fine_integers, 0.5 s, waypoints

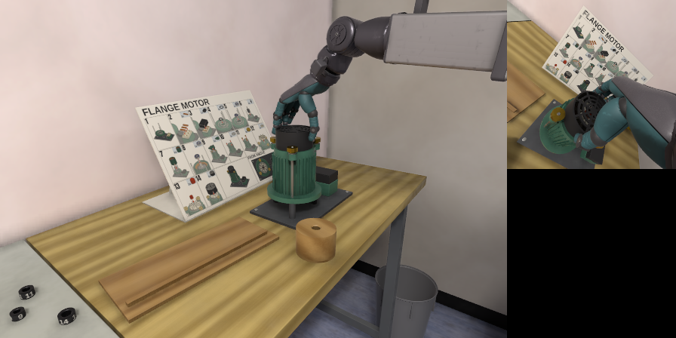R 765 -135 1020, 1 2 -100, 100 -6 1, 81, tips 15 3 123, 21 101 120, 4 98 122, -13 95 120, -28 94 102. Base. Camera 387 511 1194, 58 -74 -33, -80 -60 -4
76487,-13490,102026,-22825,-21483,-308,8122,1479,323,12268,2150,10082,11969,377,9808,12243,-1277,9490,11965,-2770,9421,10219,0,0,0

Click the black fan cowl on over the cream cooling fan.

76604,-13485,101503,-22787,-21441,-260,6653,1876,5061,11145,2076,7787,12285,469,7941,12184,-1297,9521,11962,-2757,9424,10229,24,-3,1
